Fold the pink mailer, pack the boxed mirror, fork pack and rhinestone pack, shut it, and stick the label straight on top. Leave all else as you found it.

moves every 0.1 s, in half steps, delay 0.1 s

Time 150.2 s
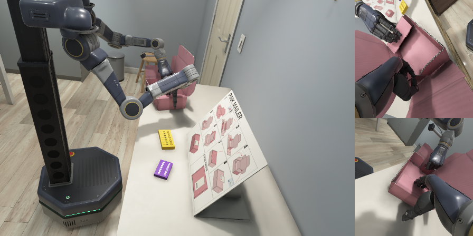C535 R513655506498600505463494593096t515491624i521603625m504603625r487604622l472602604e468636445 L501662565520596521466487593000t517464606i520450607m507454562r490457556l478458551e416620611

R494502505502502501500t500512500i500486500m500487500r500488500l500491504 Lt502483490i503514489
R490502512t500512500i500486500l500493503 Lt502484491i503513490
R489502516504500501500t500511500i500486501m500487501r500489500l500495503 Li503514489
R489502516t500512500i500486501m500488500r500488500l500490503 Lt503481488i504516487
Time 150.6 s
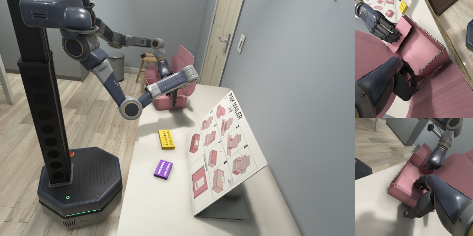C535 R512655508498600506464493593076t515502624i521592625m504594625r487594622l472595607e468637445 L501662565520596521466487593000t517464606i520450607m507454562r490457556l478458551e416620611

R492504514t500513500i500488500m500488500r500488500l500489502 Lt503479487i504517486
R494506513496500499500t500505500i500496500m500489500r500490500 Lt504477485i505519484
R495506509487500496500t500503500i500496500m500495500r500495500l500495500
R496504505478500491500t500498500i500499500m501500500r500496500l500494500 Li505519483
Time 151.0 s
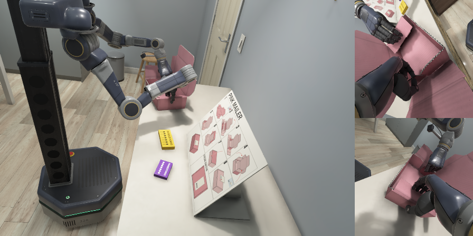C535 R511656511497600507463493593050t515514625i521579625m504581625r487580622l472584609e467638447 L501662565520596521466487593000t517464606i519450607m507454562r490457556l478458551e416620611

R497504503472500488500t500504500i500496500m500501500r500496500l500494500
R497506503472500488500t500506499m501500500
R498504501483500493500m500499500
Rt500507499i500495499m500496499r500497500l500496500
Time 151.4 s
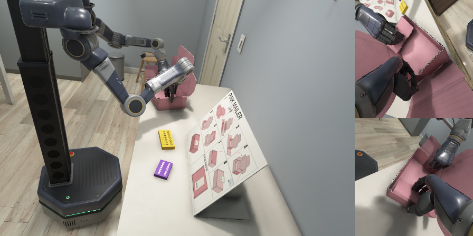C535 R510657512505599488464513592047t515516624i521577625m504580625r487575622l472577609e470635449 L501662565520596521466487593000t517464606i519450607m507454562r490457556l478458551e417620611

R498502499498500499500t500508499i500494499m500496500r500497500
Rt501509499i500493499m500496500r500497500
Rt501507499i500495500m500497500
Rt500506500i500497500
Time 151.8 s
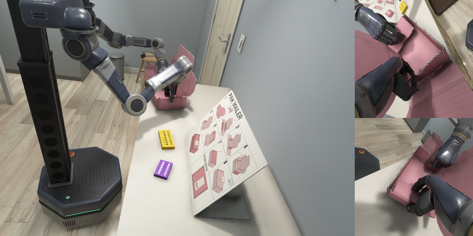C535 R510657512506599486464515592044t515517624i521575625m504578625r487572622l472574609e471635449 L501662565520596521466487593000t517464606i519450607m507454562r490457556l478458551e417620611

R499504498498500499500
R501512490490500497500m500498500
R505518483483500493500i500497500
R505520483481500493500r500499500
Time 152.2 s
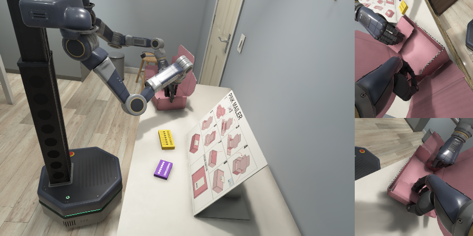C535 R511657511507598483464518592042t515519624i521575625m504577625r487571622l472573609e471634449 L501662565520596521466487593000t517464606i519450607m507454562r490457556l478458551e416620611

R504522487483500495500t501504499
R503524488487500496500
R503526488488500497500 L501502498
Ri500497500
